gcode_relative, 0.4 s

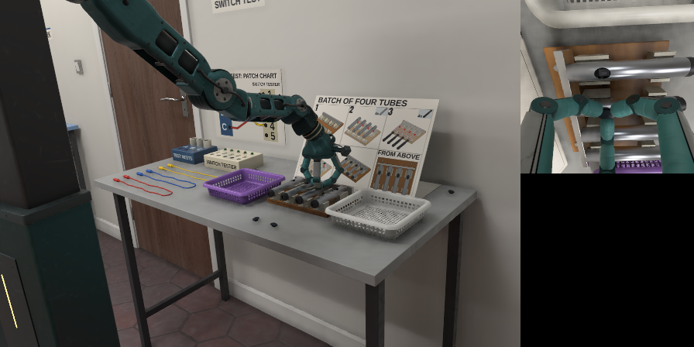R 607 -182 46, 1 1 -100, -73 68 0, 13, tips 0 -16 136, 12 7 136, -13 7 136. Base. Camera -447 -710 458, 79 55 -29, 55 -83 -8

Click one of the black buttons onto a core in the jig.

G91 G1 X0.0 Y0.0 Z0.0 A0.0 B0.0 C0.0 S18.4
M100 (thumb) 0.0 -5.1 1.3
M100 (index) 4.0 3.3 0.3
M100 (middle) -4.0 3.6 0.6
